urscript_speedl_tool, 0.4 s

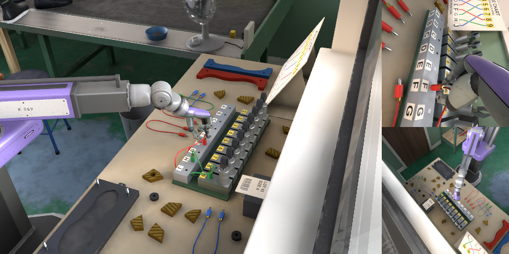R 6 881 1084, 25 91 -34, 80 0 59, 4, tips 15 31 122, 15 66 123, 6 36 83, -9 30 76, -18 32 68. Base. Camera 962, -3 61 79, 100 4 0

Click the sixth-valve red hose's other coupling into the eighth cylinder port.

speedl(in_tool([0.034, -0.044, -0.062, -0.32, -0.15, -0.57]), a=5)
rq_move(239)
set_thumb([-0.001, 0.012, -0.001])
set_index([0.000, -0.004, 0.000])
set_middle([0.000, 0.002, 0.009])
set_ring([0.001, 0.003, 0.005])
set_little([0.000, 0.000, 0.000])
set_base([0.000, 0.000, 0.000])
